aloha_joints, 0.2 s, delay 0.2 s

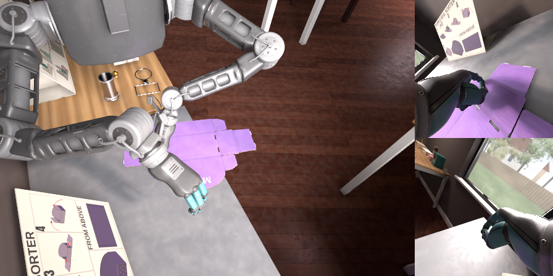R joints 64 21 -54 94 40 -71 30, 639 4 1005, 21 11 -97, 86 46 24, 0, tips 21 65 112, 21 73 125, -2 71 124, -13 70 121. L joints 77 39 -114 131 23 -56 73, 347 13 768, 0 -1 -100, -74 67 -1, 0, tips 32 -78 95, 29 -111 121, 5 -40 64, -10 -38 59. Torso joints 276. Base. Camera 863 -110 1607, -49 31 -81, 44 90 7
[1.347, 0.672, -1.992, 2.278, 0.405, -0.985, 1.269, 0.00, 0.032, -0.078, 0.095, 0.029, -0.111, 0.121, 0.005, -0.040, 0.064, -0.010, -0.038, 0.059, 1.124, 0.372, -0.947, 1.644, 0.700, -1.241, 0.524, 0.00, 0.021, 0.065, 0.112, 0.021, 0.073, 0.125, -0.002, 0.071, 0.124, -0.013, 0.070, 0.121, 0.276, 0.000, 0.000, 0.000]

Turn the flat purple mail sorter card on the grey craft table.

[1.330, 0.758, -2.058, 2.415, 0.314, -1.005, 1.258, 0.00, 0.033, -0.078, 0.095, 0.028, -0.108, 0.122, 0.005, -0.040, 0.064, -0.010, -0.038, 0.059, 1.125, 0.372, -0.947, 1.642, 0.701, -1.242, 0.523, 0.00, 0.021, 0.064, 0.111, 0.021, 0.072, 0.125, -0.002, 0.068, 0.123, -0.012, 0.074, 0.122, 0.276, 0.000, 0.000, 0.000]
